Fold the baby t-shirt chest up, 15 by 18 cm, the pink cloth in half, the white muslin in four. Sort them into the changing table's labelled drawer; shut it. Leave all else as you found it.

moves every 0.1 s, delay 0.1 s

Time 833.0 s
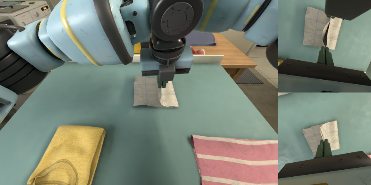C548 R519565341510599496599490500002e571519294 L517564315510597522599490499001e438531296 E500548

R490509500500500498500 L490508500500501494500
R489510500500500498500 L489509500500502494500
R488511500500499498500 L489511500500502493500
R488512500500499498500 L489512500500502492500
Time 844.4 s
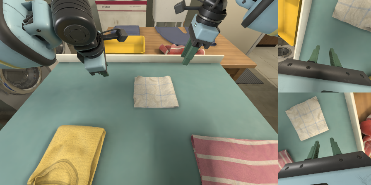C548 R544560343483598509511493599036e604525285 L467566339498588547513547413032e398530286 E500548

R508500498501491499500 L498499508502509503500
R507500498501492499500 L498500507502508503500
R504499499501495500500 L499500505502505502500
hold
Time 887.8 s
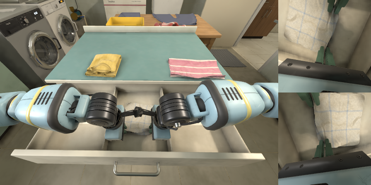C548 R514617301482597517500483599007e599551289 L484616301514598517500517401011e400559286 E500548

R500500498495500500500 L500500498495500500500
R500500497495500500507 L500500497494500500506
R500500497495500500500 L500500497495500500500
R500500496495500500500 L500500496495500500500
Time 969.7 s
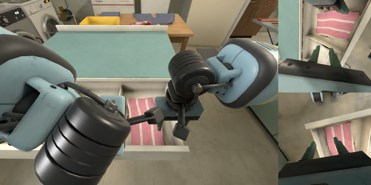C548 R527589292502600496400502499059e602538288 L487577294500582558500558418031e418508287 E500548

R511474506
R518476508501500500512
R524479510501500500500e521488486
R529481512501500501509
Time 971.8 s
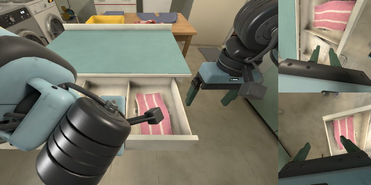C548 R552571302500600500400500499100e621531273 L487577294500582557500557418031e418508287 E500548

B472534500
B472534500
B473533500
B475530501
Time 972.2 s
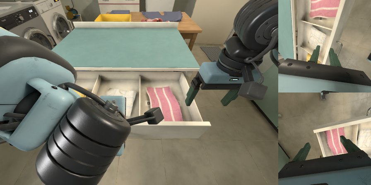C548 R552571302500600500400500499100e619531272 L487577294500582558500558418031e417508286 E500548

B478526500
B482521500
B487516500
B492511500
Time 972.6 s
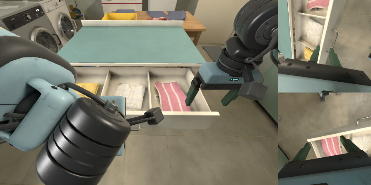C548 R552571302500600500400500499100e621531274 L487577294500582558500558418031e419509288 E500548

B496505500
hold
hold
hold
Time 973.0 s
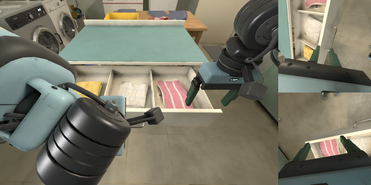C548 R552571302500600500400500499100e621531274 L487577294500582558500558418031e418508288 E500548

hold
hold
hold
L500506500501500500500
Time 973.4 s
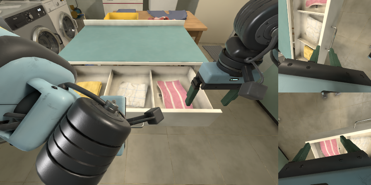C548 R552571302500600500400500499100e621531274 L487577294500582558500558418031e418508288 E500548

L500513500502500500500
L500517500503500500500
L500519500503500500500
L500522500503500500500
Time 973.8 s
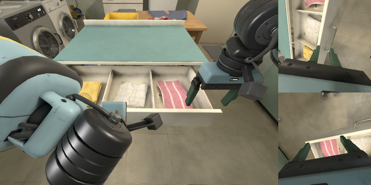C548 R552571302500600500400500499100e621531274 L487582294500580560501560420031e421511289 E500548

L501523500504501500500
L501524500504501500500
L501525500504500500500e515514507
L500526503504500500500
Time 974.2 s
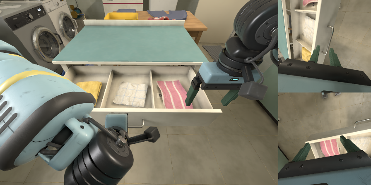C548 R552571302500600500400500499100e621531274 L487592294500577564500564423031e426518293 E500548

L500525505504500500500
L500524507503500500500
L501522509503500500500
L501519511
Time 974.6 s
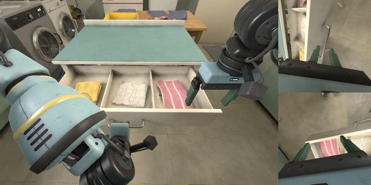C548 R552571302500600500400500499100e621531274 L487603296500573568500568427031e431526295 E500548

L500516512
L499513512
L500510511
L500505507
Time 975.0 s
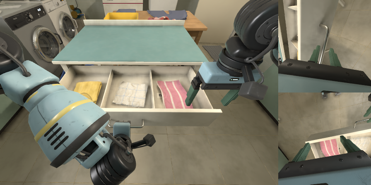C548 R552571302500600500400500499100e621531274 L487610301499572570500570428031e430531296 E500548

hold
hold
L500500500
L500500500500500500469e501498500
Le501498500
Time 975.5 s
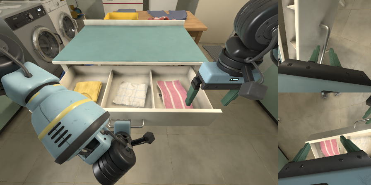C548 R552571302500600500400500499100e621531274 L487612303500572570500570428031e430532296 E500548

hold
hold
hold
hold
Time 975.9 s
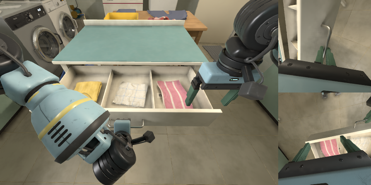C548 R552571302500600500400500499100e621531274 L487611304499571570501570429009e430531296 E500548

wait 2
L501502503
L501502509
L501502516
L501502522
L501502524e495495499
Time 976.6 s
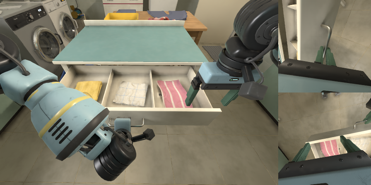C548 R552571302500600500400500499100e621532274 L487611306500572569500569428009e429531296 E500548

L501502525e496495499
L501502526e496497499
L501502528e496500499
L501502529e496499499
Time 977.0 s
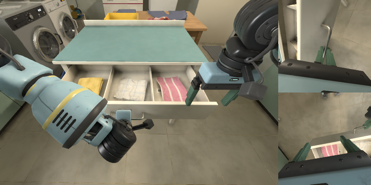C548 R552571302500600500400500499100e621531274 L487611314500572569500569428009e427529296 E500548

L500502530e496499499
L501502531e497501500
L501503531e499501500
L501503531e500501500
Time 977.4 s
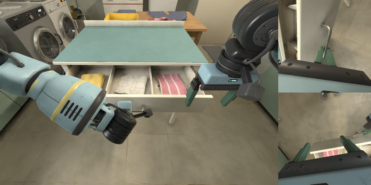C548 R552571302500600500400500499100e621531274 L487611326500572569501569428009e424528295 E500548

L500503533e499500500
L500503533
L500503533
L500503533
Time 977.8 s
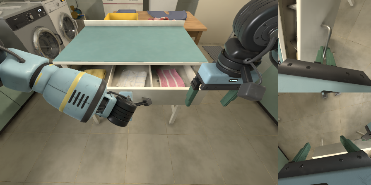C548 R552572302500600500400500499100e621532274 L487612337499572569501569428009e424529295 E500548

L500503533
L500503533
L500503532e505502501
L500503532
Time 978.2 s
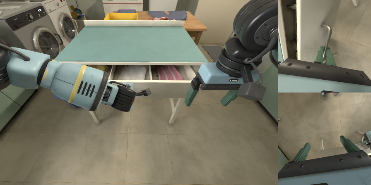C548 R552571302500600500400500499100e621532274 L487612348499573569501569427009e425530296 E500548

L500503531
L500503530
L500502529
L500502528
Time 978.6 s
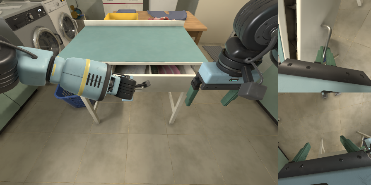C548 R552571302500600500400500499100e621532274 L487612360499573569501569427009e428531296 E500548

L500502527
L500502526e504515502
L500502525e504516502
L500502524
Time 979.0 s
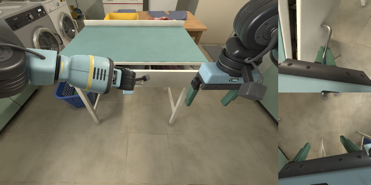C548 R552571302500600500400500499100e621531274 L487611369499573569501569427009e430535297 E500548

L500502522
L500502520
L500502518
L500502513
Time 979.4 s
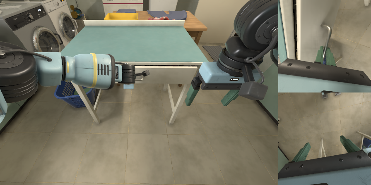C548 R552571302500600500400500499100e621531274 L487611377499573569501569427009e433539297 E500548

hold
hold
hold
L500502507
L500502509
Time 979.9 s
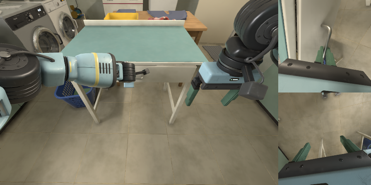C548 R552571302500600500400500499100e621531274 L487611379499573569501569427009e433539297 E500548

L500502510
L500502509
L500502509
L500502510
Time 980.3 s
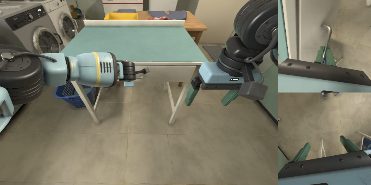C548 R552571302500600500400500499100e621531274 L487611380499573569501569427009e434540297 E500548

L500502510
L500502509
L500502508
hold
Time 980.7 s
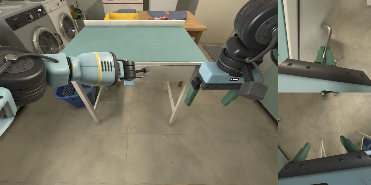C548 R552571302500600500400500499100e621531274 L487611382499573568501568427009e435541297 E500548

hold
L500501505
L500500501502501500522
hold
hold
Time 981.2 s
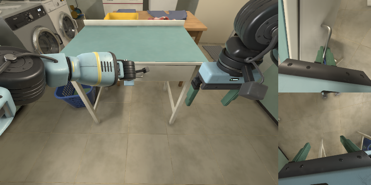C548 R552571302500600500400500499100e621531274 L487611381500572569501569428013e435540297 E500548

hold
L500500499
L500497496
L500493494
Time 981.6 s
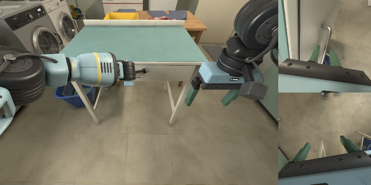C548 R552571302500600500400500499100e621531274 L487611381500572570500570428031e434540297 E500548

L500490491e497487500
L500488489500500500503e495484499
L500486487e491485498
L499485484499500500514
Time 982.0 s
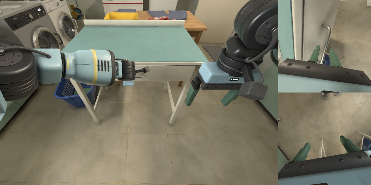C548 R552571302500600500400500499100e621531274 L487607378500571570500570429032e432536296 E500548

L496483481
L494482477498500500513
L488481474
L482479470498500500512
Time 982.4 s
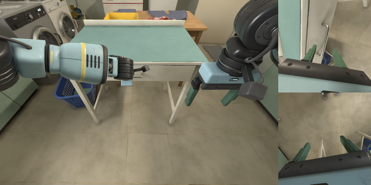C548 R552571302500600500400500499100e621531274 L486600369500573569500569427059e426529295 E500548

L477478467498500500500e470477488
L473478466498500500512e466476484
L470479464498500501500e464481482
L468480463497499501509e458492480
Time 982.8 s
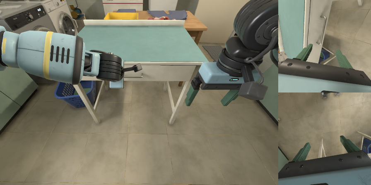C548 R552571302500600500400500499100e621531274 L476590355501574567500567426084e412519290 E500548

L468480465e458496478
L469482467498500500507e459498476
L472482469e462502476
L476486473e467508479
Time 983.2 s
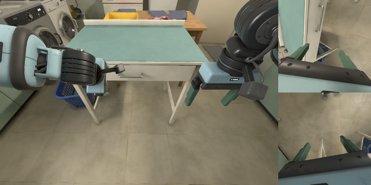C548 R552571302500600500400500499100e621531274 L463581340500576565500565424100e394516280 E500548

L485492485499500500500e482509488
Le494504496
hold
hold
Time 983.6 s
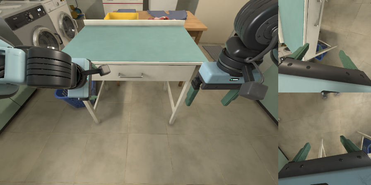C548 R552571302500600500400500499100e621531274 L456577332500576565500565424100e385518274 E500548

hold
hold
hold
hold
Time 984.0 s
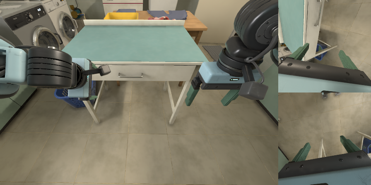C548 R552571302500600500400500499100e621531274 L456577332500576564500564424100e385518274 E500548

hold
hold
hold
hold
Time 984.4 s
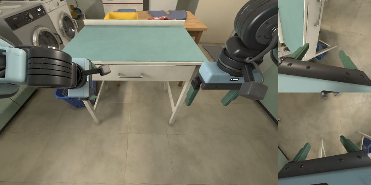C548 R552571302500600500400500499100e621531274 L456577332500576564500564424100e385518274 E500548

done
